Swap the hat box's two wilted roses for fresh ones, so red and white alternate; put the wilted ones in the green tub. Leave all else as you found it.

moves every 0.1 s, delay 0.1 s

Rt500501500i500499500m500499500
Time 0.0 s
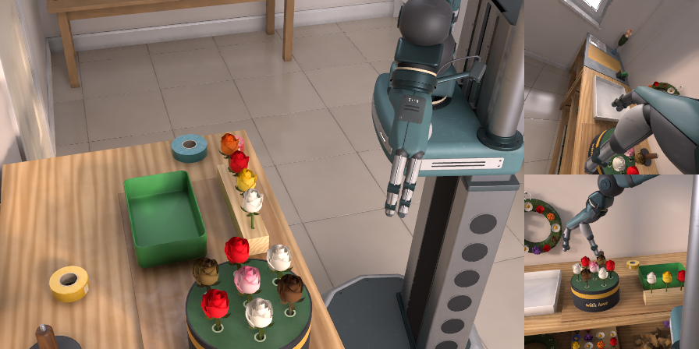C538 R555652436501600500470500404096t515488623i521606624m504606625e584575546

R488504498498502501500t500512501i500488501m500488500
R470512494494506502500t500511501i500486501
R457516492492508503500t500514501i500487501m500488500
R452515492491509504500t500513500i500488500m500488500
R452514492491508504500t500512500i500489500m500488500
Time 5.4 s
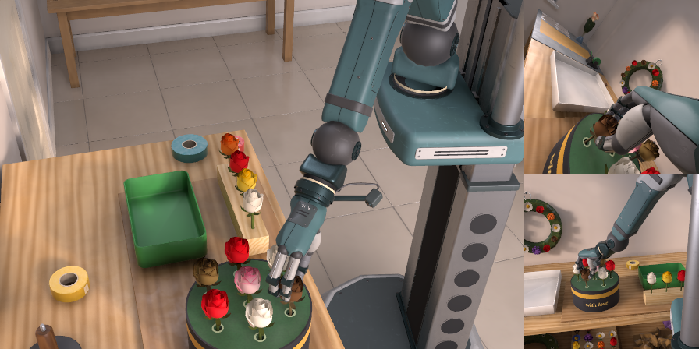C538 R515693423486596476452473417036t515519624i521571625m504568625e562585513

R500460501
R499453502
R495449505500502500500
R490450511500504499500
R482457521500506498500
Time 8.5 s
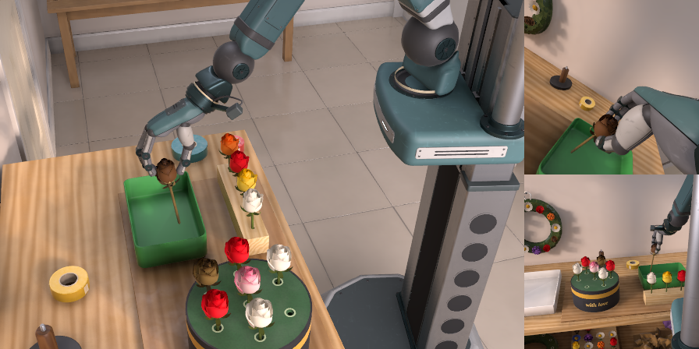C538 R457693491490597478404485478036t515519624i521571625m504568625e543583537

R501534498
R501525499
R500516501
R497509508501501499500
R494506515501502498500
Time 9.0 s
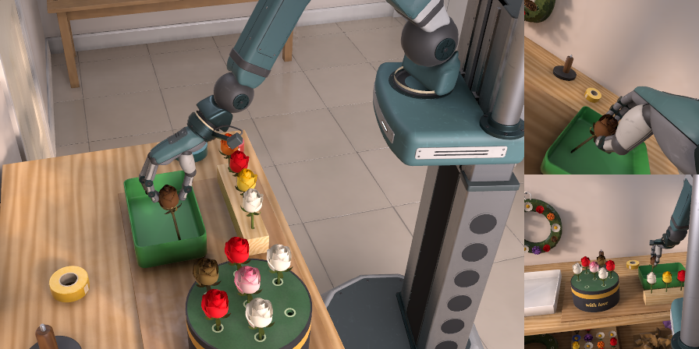C538 R457705492490597479403485479036t515519624i521571625m504568625e537589535

R493508520502503498500
R492511523502504497500
R492514523502504497500
R492517523502504497500
R493520522503503496500
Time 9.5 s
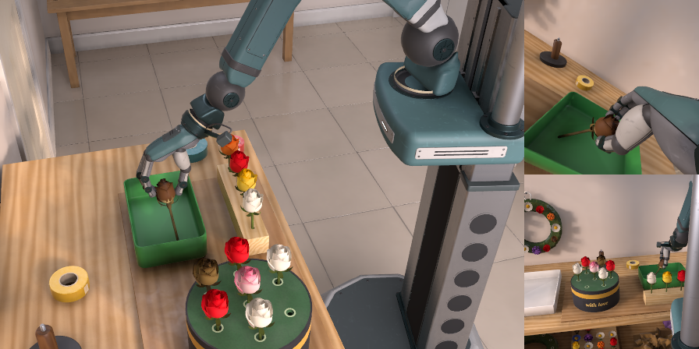C538 R453712503494598482402491485035t515519624i521570625m504569625e532592538

R494521520503503496500
R495523517502502496500
R496524515502502497500
R497526512502501497500
R498526510502501497500
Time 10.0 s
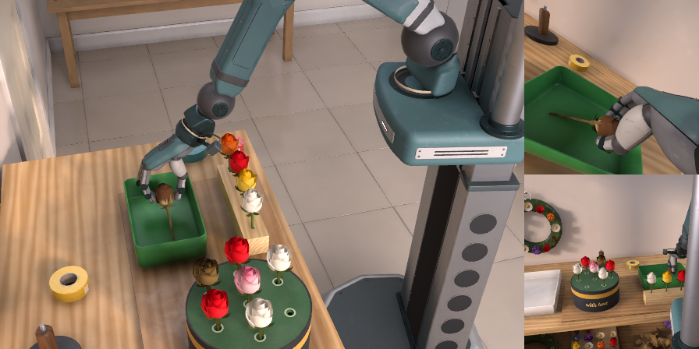C538 R451725511501599487401499488034t515520624i521569625m504569625e524599539

R498516506
hold
R500500501500500500500i500499500m500497499
hold
Rt500502500m500498499
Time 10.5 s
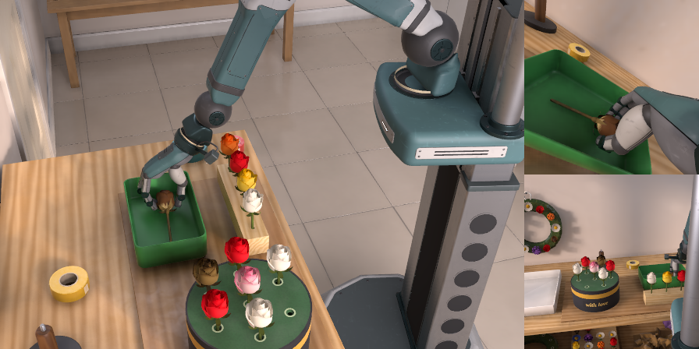C538 R451729513502599488401501489033t515520624i521568625m504568625e522602539

R500499500t500501500m500499500
R500498500t500499500i500502500m500501500
R500498500t500497500i500504500m500504500
Rt500495500i500506500m500506500
Rt500493500i500508500m500510500
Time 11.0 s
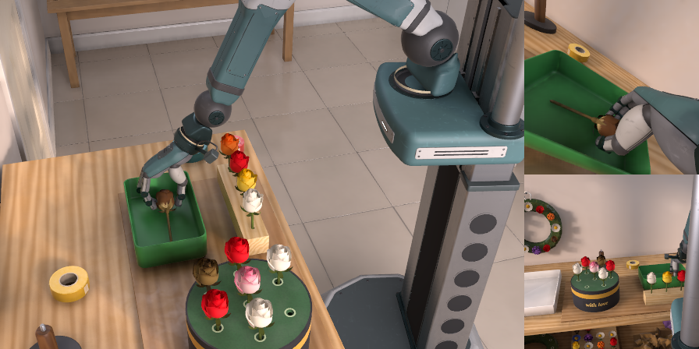C538 R451729513502599488401501489040t515517624i521572625m504572625e522602539

Rt500495500
Rt500499501i500505501
Rm500501500
R500488500t500501500
R500470500
